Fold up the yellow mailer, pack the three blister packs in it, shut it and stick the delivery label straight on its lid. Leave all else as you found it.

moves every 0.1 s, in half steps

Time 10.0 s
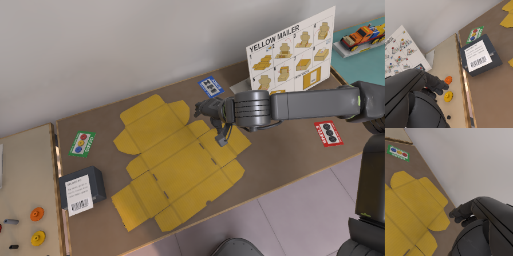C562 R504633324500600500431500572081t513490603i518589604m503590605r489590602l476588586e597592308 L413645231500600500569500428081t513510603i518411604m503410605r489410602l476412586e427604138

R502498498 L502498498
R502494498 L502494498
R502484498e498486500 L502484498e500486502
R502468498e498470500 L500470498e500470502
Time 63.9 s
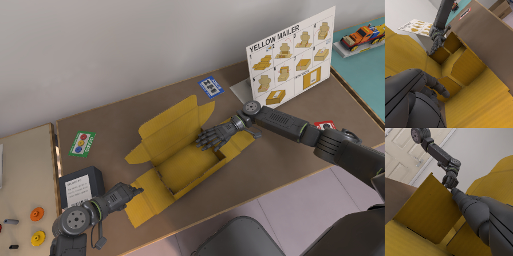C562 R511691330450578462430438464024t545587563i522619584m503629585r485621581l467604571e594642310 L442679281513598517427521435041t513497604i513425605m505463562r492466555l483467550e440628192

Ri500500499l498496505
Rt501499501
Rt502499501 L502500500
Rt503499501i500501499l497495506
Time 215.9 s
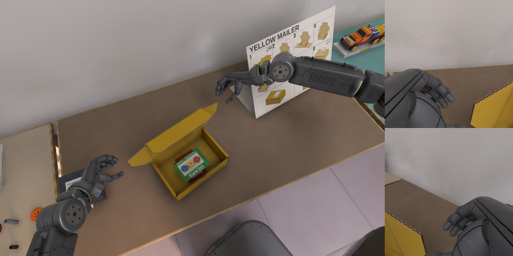C562 R518648360452576457434500575032t512517604i518562605m503562605r489562602l477563591e621607326 L437648298554577535555500416032t513483604i518438605m503438605r489438602l477436592e439598191

hold
hold
R489500487500502500500t500502500i500498500m500497500r500498500l500496500 L513500506500498500500t500498500i500501500m500502500r500503500l500501500e499494508
R479498475500506500500t500505500i500495500m500495500r500496500l500494500 L529498513500496500500t500495500i500504500m500505500r500505500l500504500e496486516
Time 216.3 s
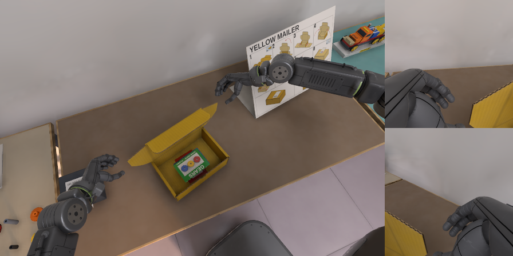C562 R517648359451576458434500576030t512518605i518561605m503560605r489561602l477562591e621607326 L438649299553577536556500417031t513482604i518439605m503439605r489439602l477436592e439598191

R472498467502508500500m500495500r500496500l500494500 L538498519500494500500t500495500r500505500
R470498466502508500500t500505500i500495500m500495500r500496500l500495500 L540498521500492500500t500495500i500504500m500505500r500506500l499504500
R468498466500508500500t500501500i500499500m500499500r500495500 L540498521500492500500t500496500i500504500m500504500l499504500
R470498466500506500500t501505499i500497499m500498499 L538498519500492500500i500504500l500505500
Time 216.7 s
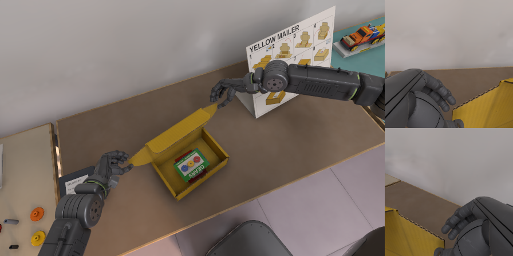C562 R511648353449577461438500579021t512523605i518556605m503556605r489556602l477556591e619608326 L445648303552577538559500419019t513476604i518444605m503445605r489445602l477441592e439596194

R479498475t500501500i500498500m500498500r500499500 L529498513t500498499i500501500m500501500
Rt500502500m500499500r500499500 L515498506t501493498i500503499m500502499
Rt500505499i500497500m500498500 Lt500499500i500499500m500501500
Rt500501500i500499500m500498500l500498500 Lt500497500i500502500r500505500l500505500
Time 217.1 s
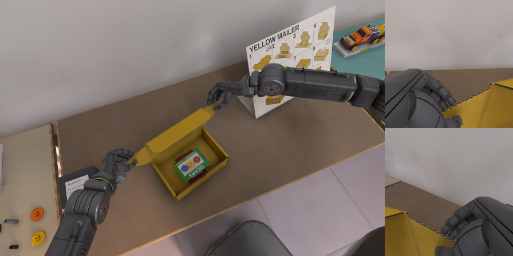C562 R509648351449577461439500579014t513527604i518553605m503554605r490554602l477556591e618609326 L448648304551577539561500420014t513473604i518446605m503447605r489446602l477444592e439596196

Rt500504500i500495500m500495500r500496500l500495500 Lt499503501i500500501m500501501r500503500l500503500
Rm500495500 Lt499498500i500503500m500504500r500506500l500505500
Rt500503500i500495500m500495500r500496500l500495500 Lt500497501i500504500m500505500r500506500l500505500
Rt500504500i500495500m500495500r500496500l500496500 Li500505500m500505500l500505500
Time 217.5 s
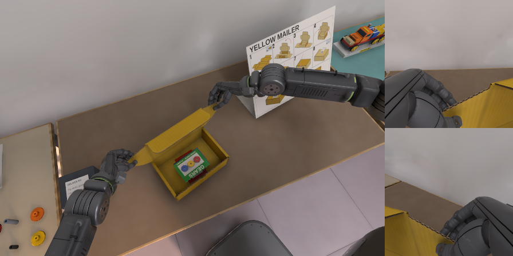C562 R509648351449577461439500579007t513529604i518549605m503548605r489550602l477550591e618609326 L448648304551577539561500420009t513471604i518449605m503451605r489453603l477451592e439596196

Ri500495500m500495500r500496500l500496500 Lt500497500i500504500m500505500r500506500l500506500
Rt500503500i500495500m500495500r500496500l500495500 Lt500495500i500505500m500505500l500505500
Rt500504500i500495500m500496500r500495500l500496500 Lt500495500i500505500m500505500
Rt500502499i500498499m500499499r500493500l500494500 Lt500499500i500505500m500504500r500501499
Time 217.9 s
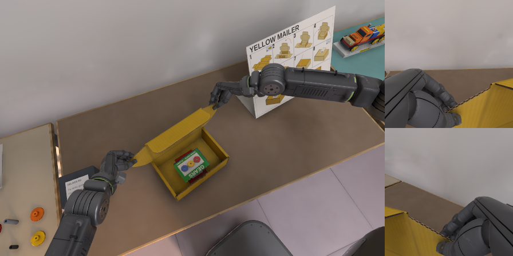C562 R509648351449577461439500579001t513531605i518544606m503544606r489545602l476545591e618609326 L447648304551577539561500420001t513469605i518454605m503455606r489456603l477456592e439596196

Rt501507497i500497498m500499498r500494500 Lt500499499i500504500m500501499r500502499
Rt501509497i499497498 Lt500493498i500502499m500502499l500502500
Rt501510496i499496498m500498499r500499499 Lt501488496i500503498m500502498
R502500496500504500500t501510497r501498499 L504500496502498500500
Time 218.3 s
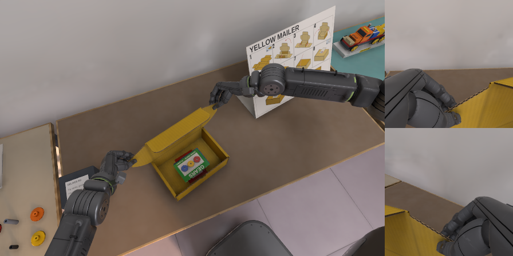C562 R509648351449577461439500579000t513532604i517544605m503544605r489542602l477541591e618609326 L447648304551577539561500420000t513467605i518455605m503456605r489457603l477458592e439596196

R510500485502514502500i500496499 L514502487502486502500i500504498m500503498r501502499l500502500
R517502474506526503500 L523502476504474504500
R518502464507536505500 L532502471505464507500m501504499
R517502460507540505500t500508497 L535502474507462507500
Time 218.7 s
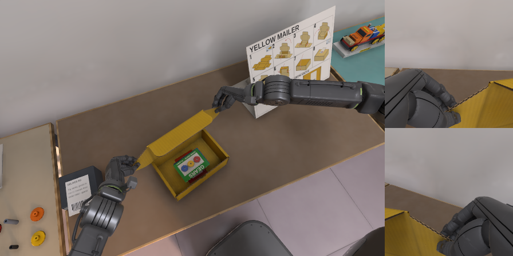C562 R512648347443577472452496588000t513532604i518544605m503544605r490543603l477541591e622611324 L451649301542577547572503431000t513467604i518455605m503455605r490456603l477459592e439600191

R511502459507540505500 L537502480509460507500
R507502459509540505500 L538502484509460507500
R501504456509540505500e487548476 L542502487507460507500
R499504456509540505500 L546502489507460507500
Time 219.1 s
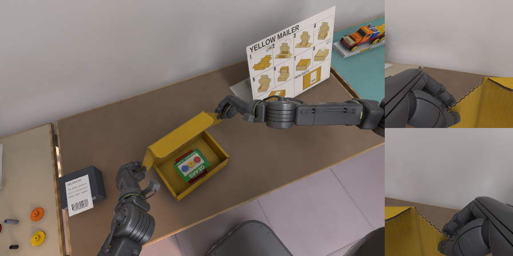C562 R513649341436577492476490596000t512533604i518546606m503544605r490541602l477541591e623619320 L456649298525577559586510450000t513467604i518454605m504456606r490458602l477459592e442608188

R495506455510540503500 L547504493505460509500
R491506457508538503500 L547504497505460509500
R488506462508534501500t501507498m500499500 L540504501503466506500e520544551
R488506468506530501500 L545500511505474507500e541572545
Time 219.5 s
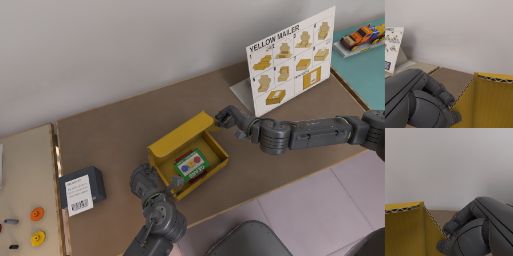C562 R512649335435576510498485599000t514532604i518547606m503543605r490540602l477541591e617628316 L462650297507576565595515472000t514467604i518452606m504458605r490459602l477459592e446617195

R487506472506526501500e451554468 L539500513503478506500e590634521
R490506479504518500500e464544468 L522506503502482504500t498491497i499507498m500500499e601636500
Rt497507498i499491497e478530477 L505510493e572588490
L501506494500494500500t495492497
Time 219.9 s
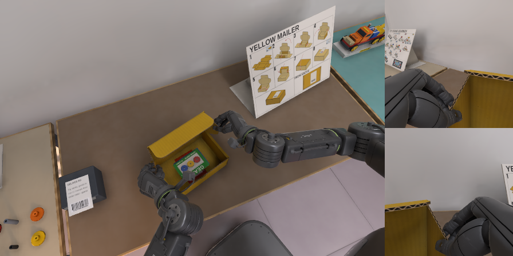C562 R511650333436575519509482598001t515532604i517547606m503542605r490540602l477541591e611635311 L465650298499575566597518481000t515466604i517451606m504457604r490459602l477459592e459635196

hold
L502502500
hold
hold
hold
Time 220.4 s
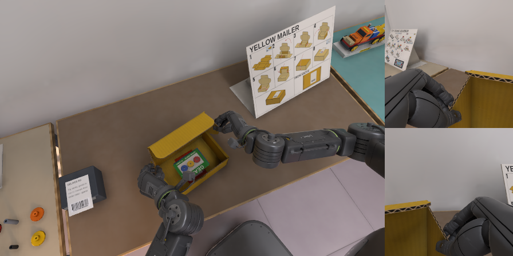C562 R511650333436575519509482598001t514531605i517548607m503542605r490540602l477541591e611635311 L465650298498575566597518482000t515466604i517451606m504457604r490459602l477459592e460637196

Rt498505499i500495499 Lt497496498i500505498
Rt500501500i500499500 Lt500499500i500501500
Rt500499500i500501500m500501500r500501500l500501500 Lt500501500i500499500m500499500r500499500l500499500
Rt500498500i500501500m500502500r500502500l500502500 Lt500502500i500498500m500498500r500498500l500498500
Rt500497499i500502499m500503500r500503500l500503500 Lt499502500i500498500m500497500r500497500l500497500
Rt500497500i500502499m500504500r500504500l500504500 Lt499503500i500498500m500497500r500496500l500497500
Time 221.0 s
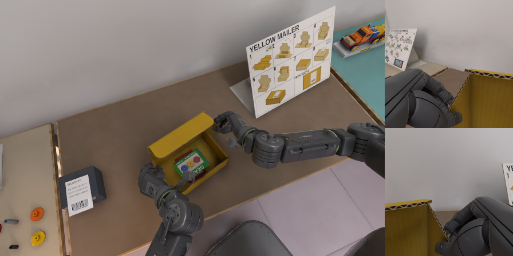C562 R511650333437575519508482598006t514529604i517551607m503545605r490542602l477543591e611636311 L465651298499575566597517482005t515468604i517447607m504455604r490456602l477457592e460637196

R500500496t499495500i500507499m500508500r500507500l499509500 Lt499505500i500496499m500493500r500491500l500492500
Rt499497500i500504498r500507500l500510500 Lt499505500i500498499m500494501l500490500
Ri501502499m500505501r500508500 Lt499504500i500500498m500495501r500493501l500493500
Rt499500500i501498499l501505500 Lt499502500l500495500
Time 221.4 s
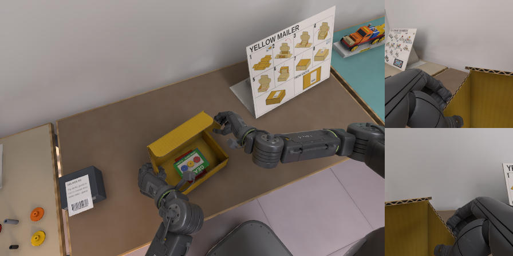C562 R511650333437575519508482598016t514526604i517557605m503552605r490551602l477553591e611636311 L465651298499575566597517482015t514473604i517444605m504449605r490448602l478448592e460637196

R502492500t499496500i501501499m500505501r500508500l500507500e496504496 L500492498t499505500i500500498m500495500r500495500l500494500e508506501
R503474506t499490500i501507499m500511500r500511500l500510500e495524475 L494474499t499510500i501493499m500490500r500491500l500490500e528526499
R505456513t499485500i501515499m500515500r500511501l499515501e484550446 L486456498t499515500i501486499m500485500r500487500l500489500e558550501
R508446517t500482500i501521498m500514500r500513501l499517500e468572416 L482446496t500517500i501480499m500483500r500484500l499482500e589570510
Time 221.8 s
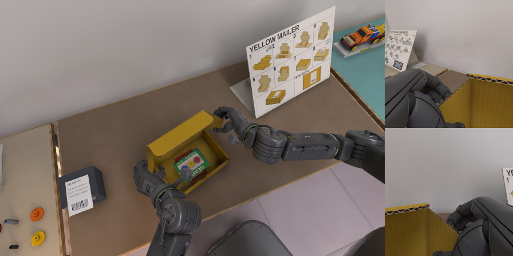C562 R511645334437575518508483598037t512515605i518567605m503564606r490562602l476566592e610639307 L463646298499575566597517481036t513484605i518434604m504437605r490437602l478438592e464640196

R512454521500496498500t500485500i500520498m500514500r500515500l500514499e466566415 L477454493500506502500t500516500i500479499m500485500r500487500l500486499e589564512
R513470528500482498500i499508501e491532457 L470470497498518502500i500491501m500489500r500489500e542530499
R508484531500468498500i499499502 L468484500496532500500i499500501m500495500l500496499
R504490533498460498500 L467490504496540500500t500502500l500498500
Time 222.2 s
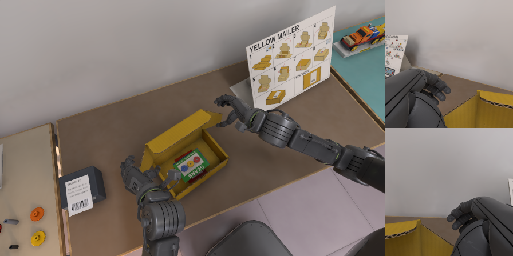C562 R512641339436576510495483598061t513503605i518578605m503575605r490575602l477577591e608646298 L459641298508576564594516469062t513497605i518422605m504424605r490424602l477424591e473647196

R502492530498458498500i500496501 L469492504496542498500i500504501
R504490531498458498500i500498500 L471492505498542498500l500499500
R505492529498456498500 L471492503498542498500
R505490529498456498500 L471492503498544498500
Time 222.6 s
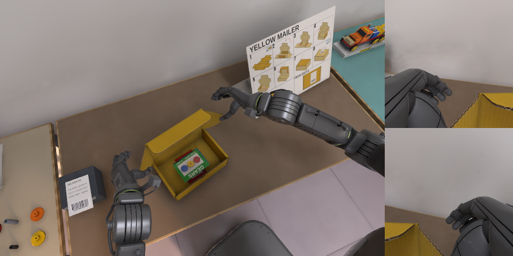C562 R513639344437578492469485594060t512503605i518575605m503575605r490576602l477577591e615639306 L454640299525578558582515445061t513497605i518424606m504424605r490424602l477424591e463640191

R505492527496458498500 L471490503496544498500
R505492527496458498500 L473490503496542498500
R505492525496458498500 L473492503496542500500
R503494527498458498500 L475494503496542500500
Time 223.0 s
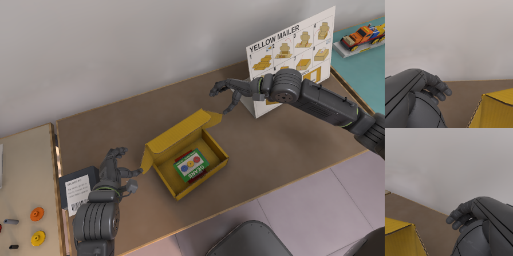C562 R513638348443578474445488583060t512503605i518575605m503575605r490576602l477577591e619630313 L450639300540579547565512425060t513497605i518425606m504424605r490424602l477424591e455630189

R501496526498458498500 L475496505496542498500
R497500526498458498500 L477500509496542498500
R493504523496456496500 L476504515498542498500
R487508523496456496500 L482508520498544498500
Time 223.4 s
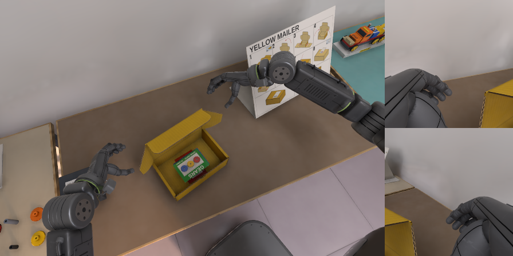C562 R513639352454579459425490566060t512503605i518575605m503575605r490576602l477577591e616624319 L445639302551579534544510411060t513497605i518425606m504424605r490424602l477424591e450625194

R482512518498456498500 L487512523498544498500
R476516513498458498500 L495516524496544500500
R472524501498460498500 L507524527496540500500
R462538483498468498500 L527538531498532500500
